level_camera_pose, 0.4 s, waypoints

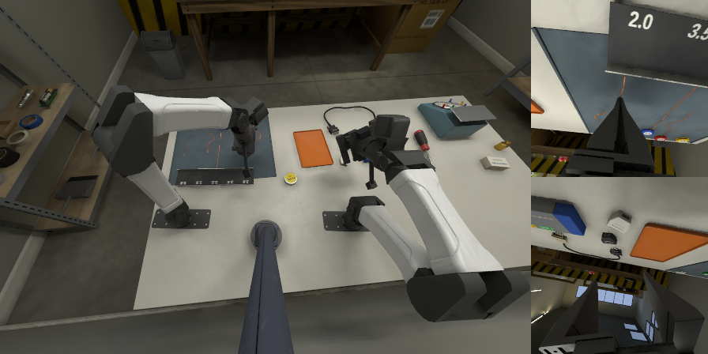R 312 511 379, -3 60 80, -90 33 -28, 75. L -73 581 396, 1 94 34, -100 0 3, 2. Camera 624, 0 89 46, 100 0 0
R578628345497560580410533472075 L482645349501594534400500503002

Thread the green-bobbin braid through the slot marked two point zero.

L482646348502595532400500506002
